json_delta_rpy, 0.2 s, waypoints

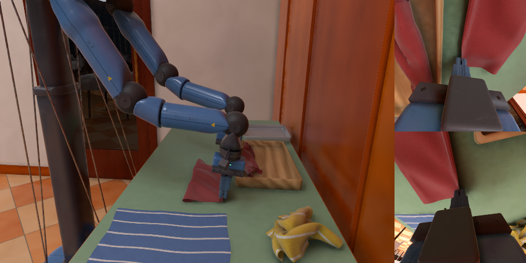R 544 -243 26, -14 0 -99, 99 0 -14, 2. L 540 6 27, -13 0 -99, -99 0 13, 2. Base. Camera 568 -1043 468, -12 95 -29, 99 13 -1

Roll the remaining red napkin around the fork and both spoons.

{"right": {"position": {"x": 1.5, "y": -0.5, "z": -0.4}, "grip": 0.03}, "left": {"position": {"x": 1.6, "y": -0.5, "z": -0.4}, "rotation": {"roll": 0.1, "pitch": 0.0, "yaw": 0.0}, "grip": 0.04}, "base": {"forward": 0.0, "left": -0.1, "turn_left": 0.0}}
